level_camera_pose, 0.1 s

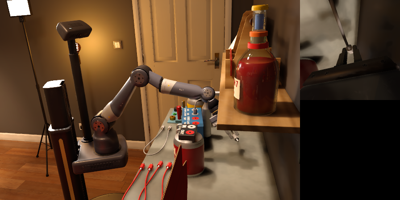R 342 597 1113, 44 74 -50, 86 -51 0, 20. Base. Camera 733, -3 34 94, 100 8 0
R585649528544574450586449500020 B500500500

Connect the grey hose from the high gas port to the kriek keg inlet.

R580642525551573454573435479000
